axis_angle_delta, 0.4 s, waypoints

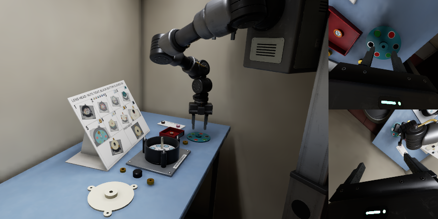R 456 -21 488, 0 0 -100, 0 100 0, 110. L 418 120 59, 0 0 -100, -53 -85 0, 47. Base. Camera -455 808 479, 84 -47 -29, -48 -88 2

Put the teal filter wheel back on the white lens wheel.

right position: 0.0 0.0 0.0; rotation: 0.62 -0.37 0.69 0.1
left position: 0.1 -0.1 -3.7
base: 0.0 0.0 0.0
